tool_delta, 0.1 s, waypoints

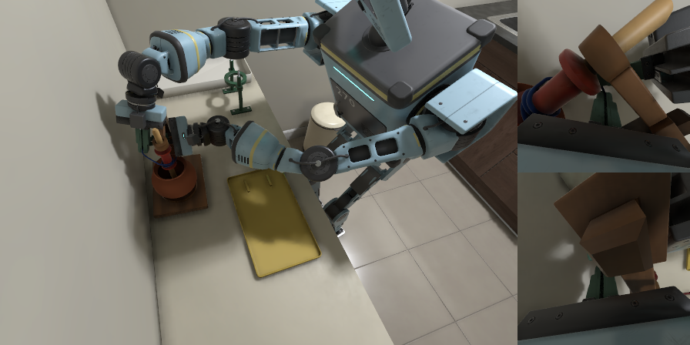R -302 555 469, -17 91 -37, 98 18 -1, 3. L -306 568 501, -97 -1 -24, -18 -64 75, 2. Base. Camera 765, 2 82 58, 100 -3 0

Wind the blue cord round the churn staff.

R500500500500500500510 L500500499500500500498 B500500500
